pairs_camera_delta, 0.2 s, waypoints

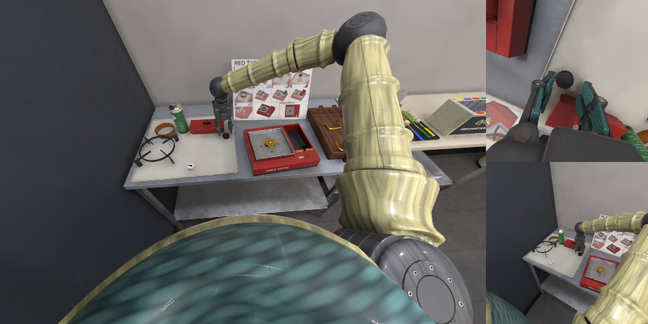R -101 -178 877, 0 60 80, -96 23 -18, 50. Head -17 53. Camera 654, 0 -61 -80

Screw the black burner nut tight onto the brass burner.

position x=+2 y=+9 z=+16 rotation rx=-0.1 ry=+5.5 rz=+7.2
